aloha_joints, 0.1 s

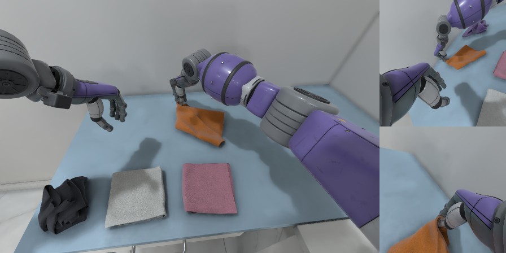R joints 103 10 -71 48 59 -55 13, 713 -18 869, 0 -1 -100, 91 42 0, 0, tips 13 37 125, 21 50 126, 6 48 126, -13 47 122. L joints 118 63 -83 123 72 -63 34, 493 156 983, 1 0 -100, -86 50 -1, 24, tips 15 -28 125, 21 -66 126, 4 -67 125, -13 -67 121. Torso joints 391. Base. Head -6 46. Camera 179 -8 1271, 69 -7 -72, -10 -100 0
[2.059, 1.096, -1.455, 2.150, 1.259, -1.097, 0.599, 0.25, 0.015, -0.028, 0.125, 0.021, -0.066, 0.126, 0.004, -0.067, 0.125, -0.013, -0.067, 0.121, 1.793, 0.176, -1.239, 0.845, 1.036, -0.953, 0.222, 0.00, 0.013, 0.037, 0.125, 0.021, 0.050, 0.126, 0.006, 0.048, 0.126, -0.013, 0.047, 0.122, 0.391, 0.000, 0.000, 0.000, -0.098, 0.801]

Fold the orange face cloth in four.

[2.059, 1.095, -1.455, 2.150, 1.259, -1.098, 0.600, 0.24, 0.015, -0.028, 0.125, 0.021, -0.066, 0.126, 0.004, -0.066, 0.125, -0.013, -0.067, 0.121, 1.777, 0.154, -1.241, 0.812, 1.026, -0.927, 0.216, 0.00, 0.019, 0.075, 0.107, 0.019, 0.029, 0.116, 0.005, 0.037, 0.120, -0.013, 0.047, 0.122, 0.391, 0.000, 0.000, 0.000, -0.100, 0.801]
